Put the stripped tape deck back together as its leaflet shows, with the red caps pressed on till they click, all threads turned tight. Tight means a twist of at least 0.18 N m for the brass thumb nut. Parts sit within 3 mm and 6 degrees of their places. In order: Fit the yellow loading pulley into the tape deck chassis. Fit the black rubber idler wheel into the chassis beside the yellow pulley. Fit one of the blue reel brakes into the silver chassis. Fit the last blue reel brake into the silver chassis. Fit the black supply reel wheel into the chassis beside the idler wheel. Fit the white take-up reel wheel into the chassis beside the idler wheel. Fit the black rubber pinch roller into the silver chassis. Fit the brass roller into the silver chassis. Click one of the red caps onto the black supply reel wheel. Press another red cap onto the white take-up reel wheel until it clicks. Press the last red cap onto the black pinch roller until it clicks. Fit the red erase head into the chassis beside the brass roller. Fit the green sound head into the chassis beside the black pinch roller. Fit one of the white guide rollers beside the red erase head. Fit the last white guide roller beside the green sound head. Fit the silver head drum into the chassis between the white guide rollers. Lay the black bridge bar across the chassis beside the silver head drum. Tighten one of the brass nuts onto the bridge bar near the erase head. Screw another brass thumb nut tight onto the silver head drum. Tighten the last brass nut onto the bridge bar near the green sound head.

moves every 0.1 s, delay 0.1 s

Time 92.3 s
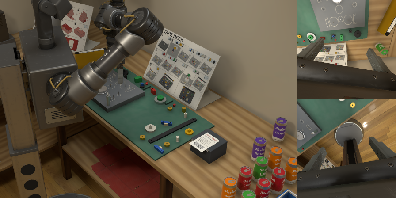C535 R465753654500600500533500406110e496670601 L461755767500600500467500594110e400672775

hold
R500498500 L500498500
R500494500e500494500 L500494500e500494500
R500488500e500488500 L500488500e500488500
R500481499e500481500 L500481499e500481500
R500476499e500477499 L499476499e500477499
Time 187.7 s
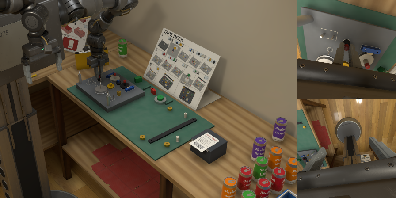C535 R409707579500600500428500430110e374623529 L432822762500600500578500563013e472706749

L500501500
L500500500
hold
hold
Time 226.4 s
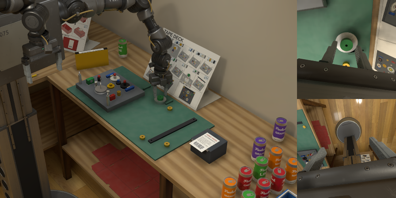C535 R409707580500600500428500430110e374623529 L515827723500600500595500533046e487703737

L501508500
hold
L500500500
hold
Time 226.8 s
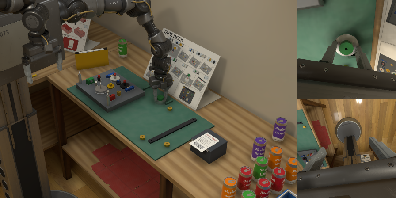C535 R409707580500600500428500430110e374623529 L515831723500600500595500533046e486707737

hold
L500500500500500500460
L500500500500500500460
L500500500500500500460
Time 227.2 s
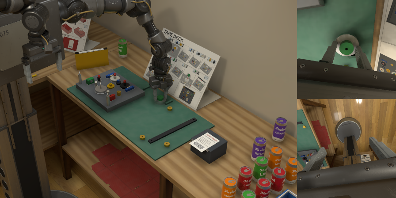C535 R409707580500600500428500430110e374623529 L515831723500600500595500533046e486707737

L499499500500500500461
hold
hold
L499496501
L494485501
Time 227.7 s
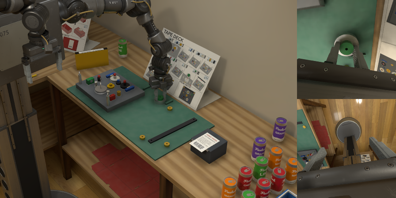C535 R409707580500600500428500430110e374623529 L514831723500600500595500533033e486707737

L483474503
L463467506
L445467509500500500500
L434469511
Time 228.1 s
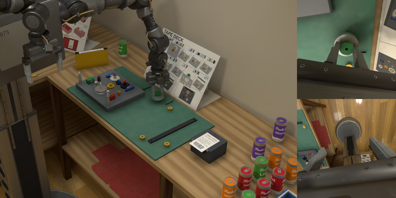C535 R410707580500600500428500430110e374623529 L511825724500600500595500533033e487696738

L431473511
L431476511
L431479511
L429481512
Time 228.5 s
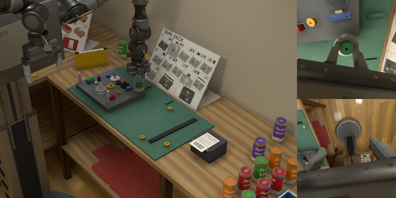C535 R409707580500600500428500430110e374623529 L487814728500600500595499533033e490681737

L428483512
L429486512
L433490511
L440495510
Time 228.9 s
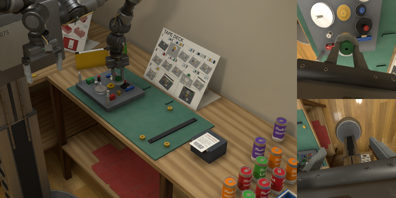C535 R409707580500600500428500430110e374623529 L457806733500600500595500533033e489682738

L453501508
L469508505
L484511502
L495508500
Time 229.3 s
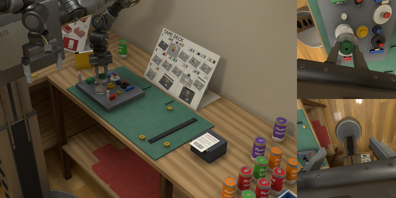C535 R409707580500600500428500430110e374623529 L438806736500600500595500533033e482692744

hold
hold
hold
L500500500
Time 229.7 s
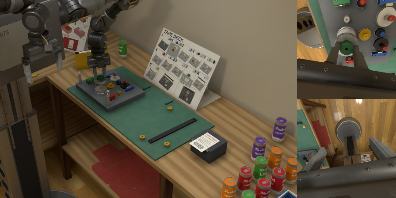C535 R409707580500600500428500430110e374623529 L437808736500600500595500533033e481694745

hold
L500501500
L500503500
L500505499
L500506499
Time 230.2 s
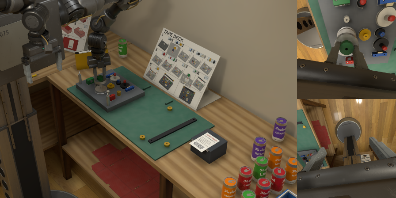C535 R409707580500600500428500430110e374623529 L437809736500600500595500533033e481695745

L500506500
L499506500
L499506500
L500505500
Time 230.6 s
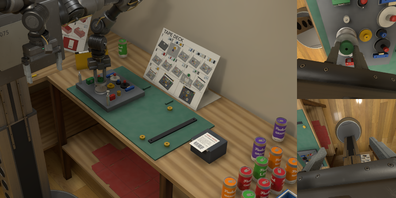C535 R409707580500600500428500430110e374623529 L437811736500600500595500533033e480696745

L500505500
L500506500
L499506500
L500506500
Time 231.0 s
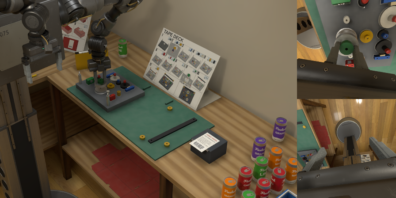C535 R409707580500600500428500430110e374623529 L437814736500600500595500533033e479698746

L500506500
L500506500
L500506499
L500506499
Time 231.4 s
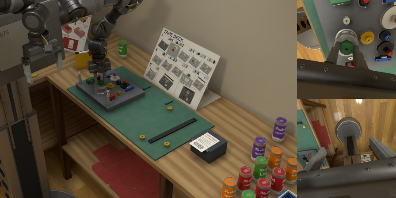C535 R409707580500600500428500430110e374623529 L437816736500600500595500533033e478699746

L500506500
L500506500
L499505500
hold
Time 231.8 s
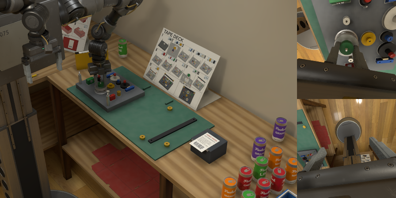C535 R409707580500600500428500430110e374623529 L437818736500600500595500533033e478701746

hold
hold
L500500500500500500513
hold
hold
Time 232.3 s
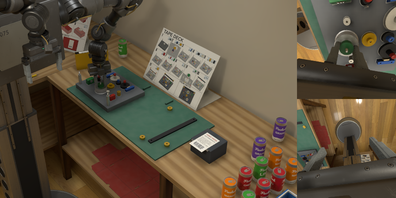C535 R409707580500600500428500430110e374623529 L437820736500600500595500533035e477702746

hold
L500494499
L501484499
L510479492500504500500
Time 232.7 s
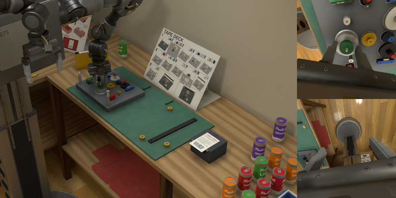C535 R409707580500600500428500430110e374623529 L437819736500600500595500533046e478701746

L526481479500510500500
L543488465500516500500
L552494458500520500500
L556500455500522500500
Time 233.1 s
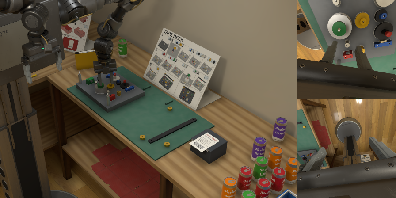C535 R409707580500600500428500430110e374623529 L448812728500600500598500519046e483693743

L557503454500523500500
L558504454500523500500
L557505455500522500500
L556506455500522500500
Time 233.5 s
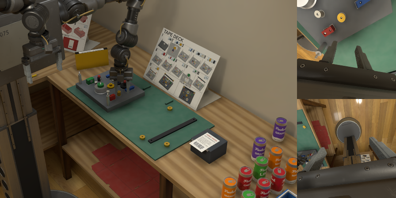C535 R409707580500600500428500430110e374623529 L467813712500600500600499493046e488688739

L557508454501523501500
L556509455501523501500
L557510455501522500500
L556510456500522500500e508545475
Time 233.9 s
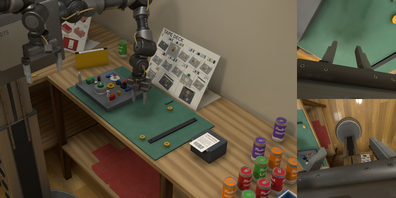C535 R409707580500600500428500430110e374623529 L488816695500600500593500464046e488699737

L555511455500522500500
L555513455500522500500
L554516455501522500500
L551517459501520499500
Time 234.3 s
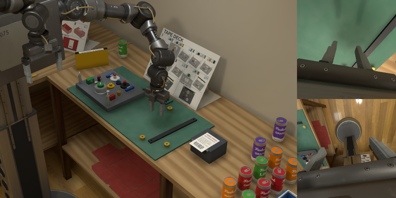C535 R409707580500600500428500430110e374623529 L509820678499600499579500439046e492716726

L544518464501518499500
L531518475500513499500
L519518485500508499500
L508514495
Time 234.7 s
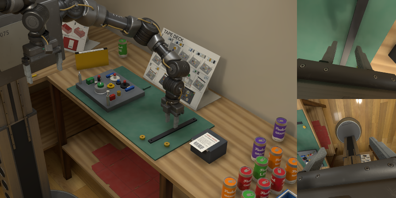C535 R410707579500600500428500430110e374623529 L527827663499600500561500421046e496728707

L503508499
hold
L500501501
hold
hold
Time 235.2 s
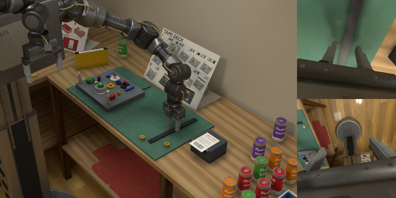C535 R409707580500600500428500430110e374623529 L529830662500600500560500420046e496730704

hold
L499505500500500500488
L500510500
L499513500
L500510500
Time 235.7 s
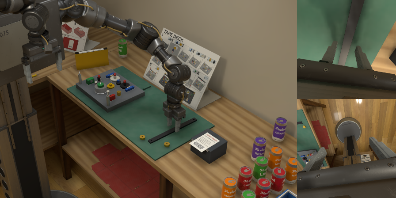C535 R409707580500600500428500430110e374623529 L528832662500600500560500420046e496731703

L500506500
L500502500
hold
hold
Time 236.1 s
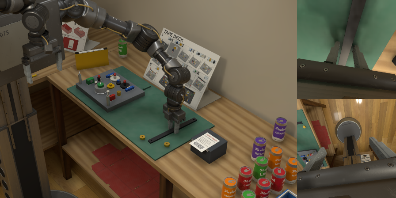C535 R409707580500600500428500430110e374623529 L529835662500600500560500420034e495732702

hold
hold
L500500500500500500466
hold
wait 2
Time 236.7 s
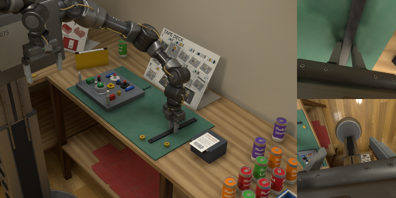C535 R409707580500600500428500430110e374623529 L529835662500600500560500420026e495732702

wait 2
L497494501500499500500
L493485504500497500500
L481476513500492500500
L465472524500484500500
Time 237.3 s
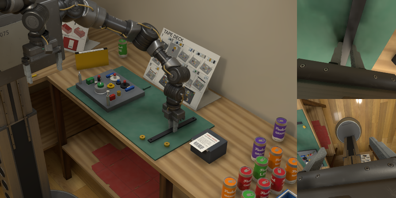C535 R410707580500600500428500430110e374623529 L528833663500600500561500421021e495731704

L451472533500478500500
L443474538500474500500
L441477539500474501500
L439479540500473501500
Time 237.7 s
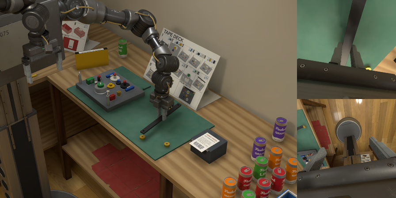C535 R409707580500600500428500430110e374623529 L515824672501600500576499435021e492721722

L440480539499473501500
L439481539499472501500
L439482539499472501500
L440483539500472501500
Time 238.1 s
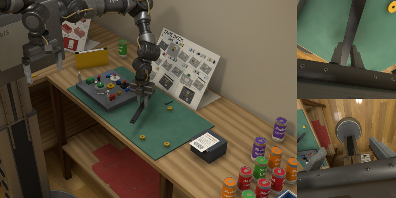C535 R409707580500600500428500430110e374623529 L490815688501600500595499470021e488704735

L440484540500472501500
L439485540500473501500
L439486540500473500500
L439487540500472500500
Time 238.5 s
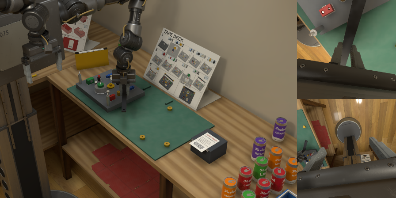C535 R409707580500600500428500430110e374623529 L467809703500600500600500506021e488689738

L440488539500472500500
L441490539499472500500
L445493537500474499500
L452498533500477499500
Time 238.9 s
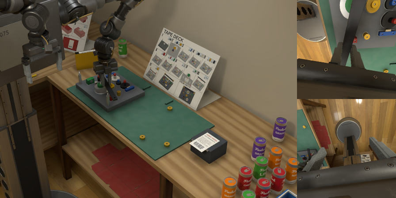C535 R409707580500600500428500430110e374623529 L447805716499600500593501537021e486689741

L464503525500483499500
L478509514500490499500
L489510507500495499500
hold
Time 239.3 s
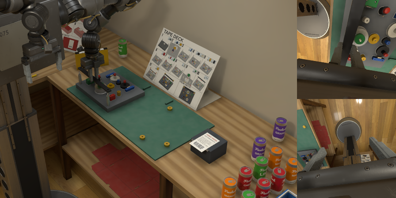C535 R409707580500600500428500430110e374623529 L429805729500600500578500562021e477698747

hold
hold
hold
hold
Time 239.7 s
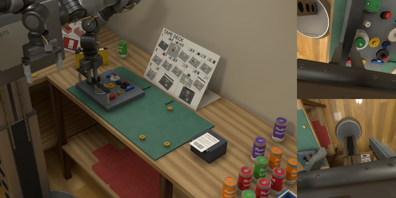C535 R409707580500600500428500430110e374623529 L428807729500600500578500563021e476700748

L500501499
L500502500
L500504500
L499505500
L500506499
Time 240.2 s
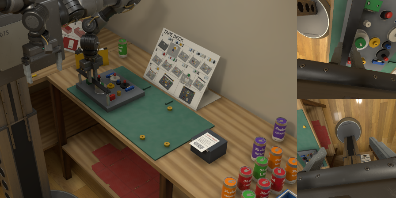C535 R409707580500600500428500430110e374623529 L428808729500600500578500563021e476701748

L500506500
L500506500
L500506500
L500506500
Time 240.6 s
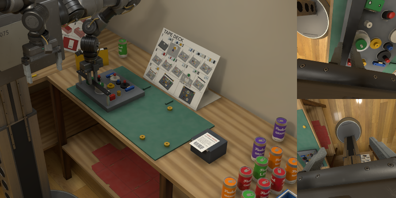C535 R409707580500600500428500430110e374623529 L428810729500600500578500563021e475702748

L500506500
L500506500
L500504500
L500502500
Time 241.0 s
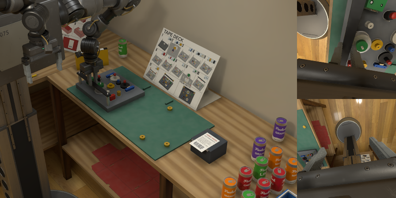C535 R409707580500600500428500430110e374623529 L428812729500600500578500563021e475703748

hold
hold
L500500500500500500516
hold
hold
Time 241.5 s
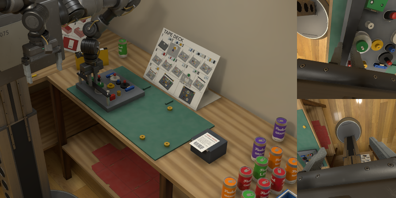C535 R409707580500600500428500430110e374623529 L428813729500600500578500563021e474704748

hold
L501496498
L504487494
L512480484
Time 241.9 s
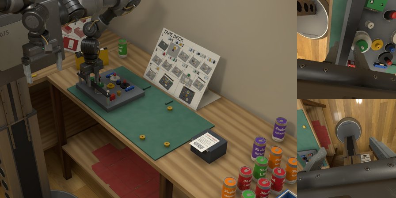C535 R409707580500600500428500430110e374623529 L429812729500600500578500563037e475703748

L527483465
L539491449
L543499444
L542502446
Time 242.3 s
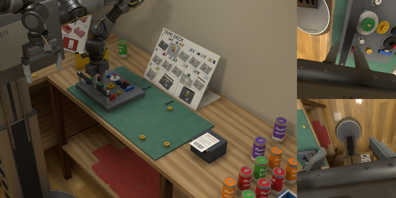C535 R409707580500600500428500430110e374623529 L437807718500600500578500563037e481697744

L540505449
L540507451
L541509450
L545512445e509545476
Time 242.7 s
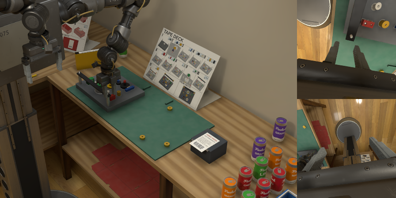C535 R409707580500600500428500430110e374623529 L454809696501600499578500563037e486698740

L548514440
L550517437
L548519438
L547521439
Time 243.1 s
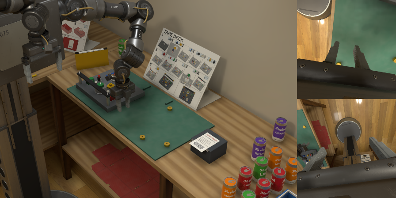C535 R409707580500600500428500430110e374623529 L472814674500600499577500563037e489715729

L544523442
L539524448
L531524459
L520523474
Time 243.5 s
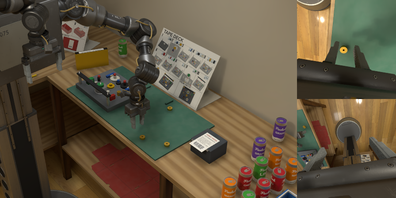C535 R409707580500600500428500430110e374623529 L488823653500600500577500563037e493730711

L510518488
L502511497
hold
hold
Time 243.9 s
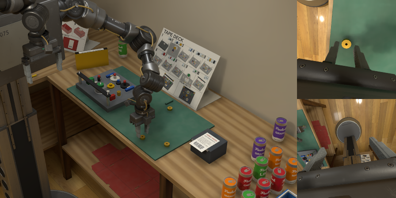C535 R409707579500600500428500430110e374623529 L492828647500600500577500563037e492736704

L500500500
hold
L500505500
L500511500
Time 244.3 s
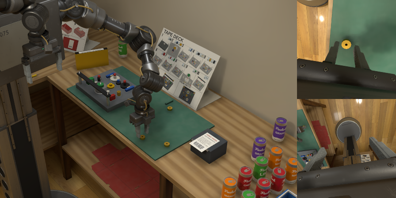C535 R409707580500600500428500430110e374623529 L492829647500600500578500563037e492736704

L499515500
L500513500
L500508500
L500503500
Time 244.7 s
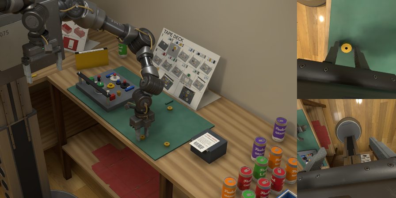C535 R409707580500600500428500430110e374623529 L492833647500600500577500563037e491738703

hold
hold
L500500500500500500463
hold
hold
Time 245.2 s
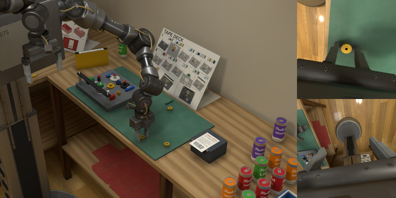C535 R409707580500600500428500430110e374623529 L492834648500600500578500563033e491738703

hold
L499495502500499500500
L495483506500497500500
L487470517500494500500
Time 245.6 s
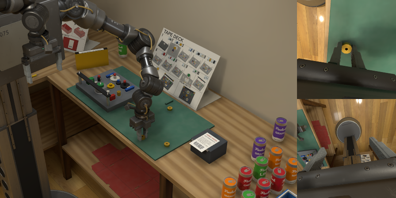C535 R409707580500600500428500430110e374623529 L492834648500600500577500563023e491738703

L474463533500489500500
L463461548500484500500e500464544
L457463555500481501500
L455466558500480501500
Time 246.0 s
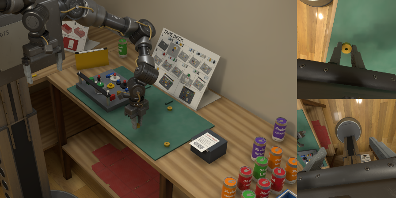C535 R410707579500600500428500430110e374623529 L486823655501600500571500571023e491730715

L454470558500479501500
L454473558500479501500
L454476557500480501500
L456479555500481501500
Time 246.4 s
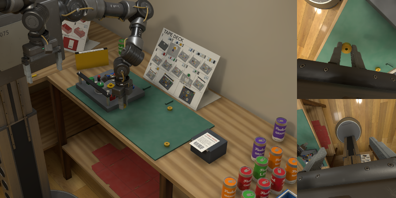C535 R409707580500600500428500430110e374623529 L467810680501600500546500589023e489711732

L459485551500482500500
L466492544500484500500
L478502532500489500500
L488509519500494500500
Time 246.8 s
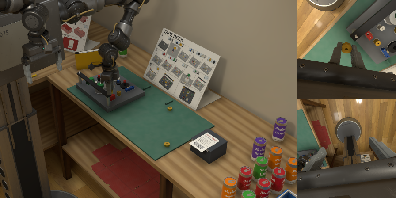C535 R409707580500600500428500430110e374623529 L452804699500600500524500597023e487693739

L496509507
hold
hold
hold
